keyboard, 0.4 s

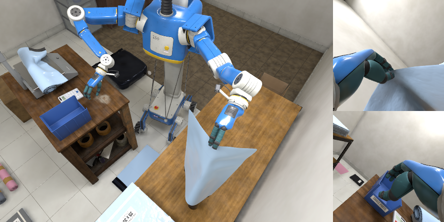R -424 1001 786, -25 91 -34, -52 -42 -74, 47, tips 15 16 124, 21 78 125, 4 78 125. L 166 638 308, -26 85 -46, 42 53 73, 2, tips 15 -41 123, 21 -55 125, 4 -61 124. Base. Camera 1967, 1 83 56, 100 -1 0

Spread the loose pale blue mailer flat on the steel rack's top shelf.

R> x1 L> a1 w1 x2
